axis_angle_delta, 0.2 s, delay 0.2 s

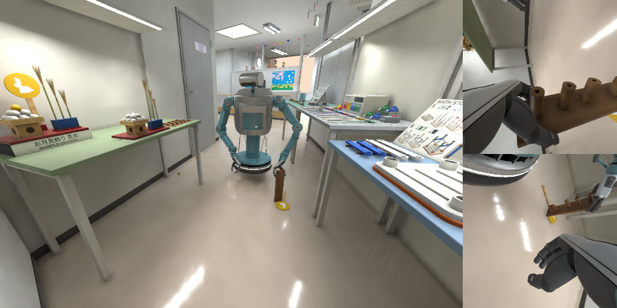R 400 -154 255, 42 -36 -83, 21 93 -29, 24, tips 15 27 124, 21 66 125, 4 66 126. L 485 291 291, 68 32 -66, -43 90 -1, 71, tips 15 -4 125, 22 -93 126, 4 -88 126. Base. Camera 1895 126 1036, -91 -19 -37, -19 98 -1

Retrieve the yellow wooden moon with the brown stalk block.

right position: 0.0 0.0 0.0; gripper: 2.4; thumb: 0.0 0.0 0.0
left position: -2.0 -0.7 0.3; gripper: 5.6; thumb: 0.1 -2.4 -0.2; index: -0.2 2.2 -0.1; middle: 0.0 0.2 0.0
base: 0.0 0.0 0.0
